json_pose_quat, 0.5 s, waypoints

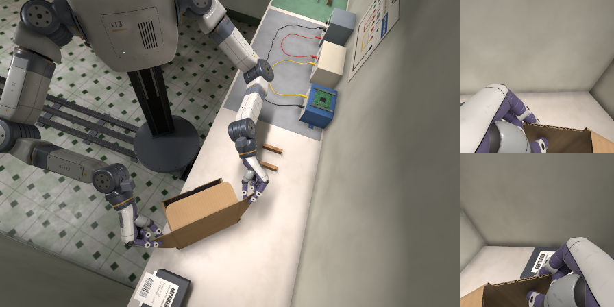R 721 -130 993, 53 62 -58, 77 -64 1, 0, tips 13 40 123, 16 57 126, 6 44 66, -10 40 58, -22 40 53. L 709 164 994, 56 -60 -57, -73 -69 0, 0, tips 13 -39 123, 16 -56 126, 7 -44 65, -10 -41 58, -22 -40 53. Base. Camera 831 -33 1720, -36 26 -90, 39 91 10
{"right": {"position": [0.721, -0.130, 0.993], "rotation": [0.192, -0.803, -0.377, -0.419], "gripper": 0.000, "thumb": [0.013, 0.040, 0.123], "index": [0.016, 0.057, 0.126], "middle": [0.006, 0.044, 0.066], "ring": [-0.010, 0.040, 0.058], "little": [-0.022, 0.040, 0.053]}, "left": {"position": [0.709, 0.164, 0.994], "rotation": [0.183, 0.814, -0.351, 0.426], "gripper": 0.000, "thumb": [0.013, -0.039, 0.123], "index": [0.016, -0.056, 0.126], "middle": [0.007, -0.044, 0.065], "ring": [-0.010, -0.041, 0.058], "little": [-0.022, -0.040, 0.053]}, "base": [0.000, 0.000, 0.000]}

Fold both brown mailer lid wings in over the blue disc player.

{"right": {"position": [0.696, -0.099, 0.989], "rotation": [0.219, -0.780, -0.425, -0.404], "gripper": 0.006, "thumb": [0.015, 0.031, 0.124], "index": [0.016, 0.061, 0.124], "middle": [0.007, 0.043, 0.072], "ring": [-0.010, 0.040, 0.061], "little": [-0.022, 0.040, 0.055]}, "left": {"position": [0.686, 0.133, 0.989], "rotation": [0.208, 0.793, -0.399, 0.410], "gripper": 0.005, "thumb": [0.014, -0.032, 0.124], "index": [0.016, -0.062, 0.124], "middle": [0.007, -0.041, 0.071], "ring": [-0.010, -0.041, 0.062], "little": [-0.022, -0.040, 0.055]}}
